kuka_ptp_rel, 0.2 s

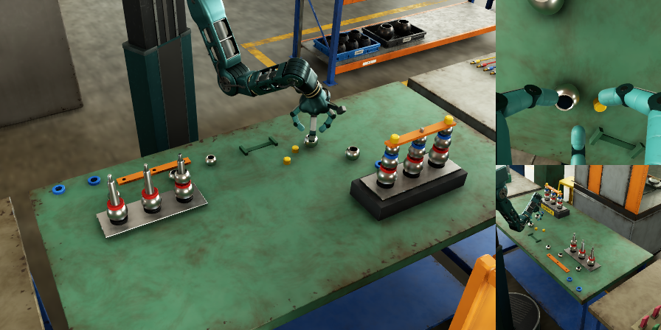R joints 5 20 102 36 -101 128, 505 27 881, 0 -1 -100, -49 -87 1, 54, tips 0 -35 140, 31 18 140, -31 18 140. Torso joints 677. Base. Camera 1148 -1167 1806, -47 63 -62, 80 60 0

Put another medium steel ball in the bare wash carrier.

PTP_REL {A1 -2.11, A2 -1.34, A3 0.77, A4 0.22, A5 0.21, A6 -0.61}
